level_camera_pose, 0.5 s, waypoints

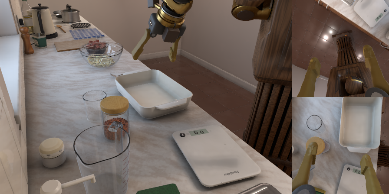R 25 217 645, -28 89 37, 94 16 31, 100. L 465 48 511, 0 100 0, -94 1 34, 100. Camera 469, 0 48 88, 100 0 0
R506554411472589537594516531100 L616512378500600500406501534100

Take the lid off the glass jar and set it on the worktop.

R495570398438565544562507578100
